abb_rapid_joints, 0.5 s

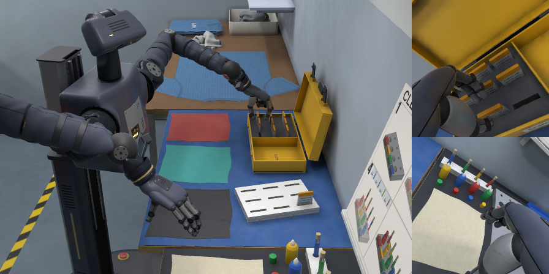R joints 30 134 -32 134 106 -34 26, 367 -395 211, 0 0 -100, 100 0 0, 96, tips 15 -12 123, 21 106 124, 4 106 125, -13 107 122, -28 104 102. L joints 47 99 -57 123 57 -52 57, 447 459 88, 5 0 -100, -95 -30 -5, 28, tips 15 -25 125, 24 -68 126, 6 -68 125, -10 -40 66, -22 -39 60. Torso joints 585. Base. Camera 681 -1268 946, -22 85 -48, 97 25 -1
T_ROB_R: MoveAbsJ [30.0,133.8,-31.8,134.4,105.8,-34.4,25.6], vmax, fine, tool0;
T_ROB_R: g_MoveTo 96.0;
T_ROB_R: Set_thumb [14.9,-12.0,123.1];
T_ROB_R: Set_index [21.1,105.6,124.2];
T_ROB_R: Set_middle [3.9,106.3,125.3];
T_ROB_R: Set_ring [-12.5,106.7,121.6];
T_ROB_R: Set_little [-28.2,104.4,102.2];
T_ROB_L: MoveAbsJ [47.1,99.3,-57.0,122.8,57.4,-51.9,57.4], vmax, fine, tool0;
T_ROB_L: g_MoveTo 28.4;
T_ROB_L: Set_thumb [14.6,-24.9,124.6];
T_ROB_L: Set_index [24.3,-68.5,125.6];
T_ROB_L: Set_middle [6.3,-68.0,125.3];
T_ROB_L: Set_ring [-10.3,-40.4,66.2];
T_ROB_L: Set_little [-21.8,-38.7,59.9];
Set_torso [585.4];
Set_base [0.0,0.0,0.0];

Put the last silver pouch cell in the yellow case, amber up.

T_ROB_L: MoveAbsJ [50.6,88.2,-48.1,122.6,63.6,-63.3,45.7], vmax, fine, tool0;
T_ROB_L: Set_thumb [14.7,-24.8,124.6];
T_ROB_L: Set_index [24.2,-68.5,125.6];
T_ROB_L: Set_middle [6.3,-68.1,125.2];
T_ROB_L: Set_ring [-10.3,-40.5,66.3];
T_ROB_L: Set_little [-21.3,-39.2,59.5];
